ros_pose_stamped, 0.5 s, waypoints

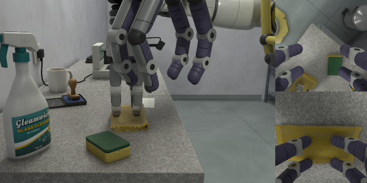R 700 174 44, -1 0 -100, -6 100 0, 42, tips 30 -34 235, 29 34 234, -29 34 234, -29 -34 234. L 619 451 192, 0 0 -100, 80 60 0, 85, tips 29 55 235, 29 -55 235, -29 -55 234, -29 55 234. Camera 677 996 291, -1 -97 -24, -100 1 0
right_pose: {position: {x: 0.7000, y: 0.1742, z: 0.0437}, orientation: {x: 0.031, y: -0.999, z: 0.001, w: 0.006}}
right_gripper: {position: 0.0421}
right_thumb: {thumb_x: 0.0295, thumb_y: -0.0338, thumb_z: 0.2347}
right_index: {index_x: 0.0295, index_y: 0.0340, index_z: 0.2343}
right_middle: {middle_x: -0.0295, middle_y: 0.0342, middle_z: 0.2344}
right_ring: {ring_x: -0.0295, ring_y: -0.0341, ring_z: 0.2344}
left_pose: {position: {x: 0.6190, y: 0.4505, z: 0.1920}, orientation: {x: -0.445, y: -0.896, z: 0.001, w: 0.000}}
left_gripper: {position: 0.0846}
left_thumb: {thumb_x: 0.0294, thumb_y: 0.0551, thumb_z: 0.2347}
left_index: {index_x: 0.0295, index_y: -0.0551, index_z: 0.2346}
left_middle: {middle_x: -0.0295, middle_y: -0.0553, middle_z: 0.2342}
left_ring: {ring_x: -0.0295, ring_y: 0.0551, ring_z: 0.2343}

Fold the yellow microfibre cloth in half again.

right_pose: {position: {x: 0.7002, y: 0.1743, z: 0.0237}, orientation: {x: 0.031, y: -1.000, z: 0.000, w: 0.005}}
right_gripper: {position: 0.0423}
right_thumb: {thumb_x: 0.0295, thumb_y: -0.0336, thumb_z: 0.2346}
right_index: {index_x: 0.0295, index_y: 0.0348, index_z: 0.2343}
right_middle: {middle_x: -0.0295, middle_y: 0.0348, middle_z: 0.2346}
right_ring: {ring_x: -0.0295, ring_y: -0.0339, ring_z: 0.2344}
left_pose: {position: {x: 0.6194, y: 0.4505, z: 0.1921}, orientation: {x: -0.445, y: -0.896, z: 0.001, w: 0.000}}
left_gripper: {position: 0.0849}
left_thumb: {thumb_x: 0.0294, thumb_y: 0.0550, thumb_z: 0.2347}
left_index: {index_x: 0.0295, index_y: -0.0558, index_z: 0.2346}
left_middle: {middle_x: -0.0295, middle_y: -0.0557, middle_z: 0.2342}
left_ring: {ring_x: -0.0295, ring_y: 0.0558, ring_z: 0.2343}
